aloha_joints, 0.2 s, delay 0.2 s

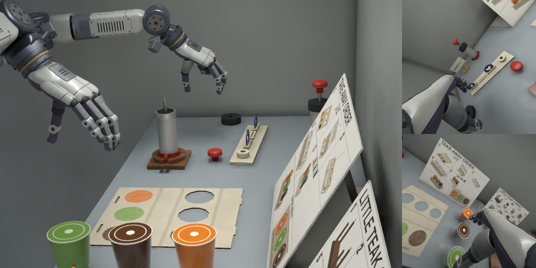R joints 109 12 -87 113 -106 96 -80, 447 58 251, 0 0 -100, 100 0 0, 96, tips 15 -12 123, 21 106 124, 4 106 125, -13 107 122, -28 104 102. L joints 83 94 -82 77 87 -52 -18, 470 713 148, -1 24 -97, -100 -4 0, 74, tips 15 -2 124, 24 -91 126, 6 -91 125, -10 -40 66, -22 -39 59. Torso joints 679. Base. Camera 942 -838 614, -28 89 -35, 96 28 -7
[1.455, 1.641, -1.433, 1.352, 1.522, -0.911, -0.314, 0.77, 0.015, -0.002, 0.124, 0.024, -0.091, 0.126, 0.006, -0.091, 0.125, -0.010, -0.040, 0.066, -0.022, -0.039, 0.059, 1.911, 0.203, -1.513, 1.964, -1.851, 1.679, -1.404, 1.00, 0.015, -0.012, 0.123, 0.021, 0.106, 0.124, 0.004, 0.106, 0.125, -0.013, 0.107, 0.122, -0.028, 0.104, 0.102, 0.679, 0.000, 0.000, 0.000]

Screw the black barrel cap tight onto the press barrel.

[1.359, 1.452, -1.476, 1.020, 1.328, -0.754, -0.172, 0.77, 0.015, -0.002, 0.124, 0.024, -0.091, 0.126, 0.006, -0.092, 0.125, -0.010, -0.040, 0.066, -0.021, -0.040, 0.059, 1.910, 0.203, -1.513, 1.963, -1.850, 1.679, -1.405, 1.00, 0.015, -0.012, 0.123, 0.021, 0.106, 0.124, 0.004, 0.106, 0.125, -0.013, 0.107, 0.122, -0.028, 0.104, 0.102, 0.679, 0.000, 0.000, 0.000]
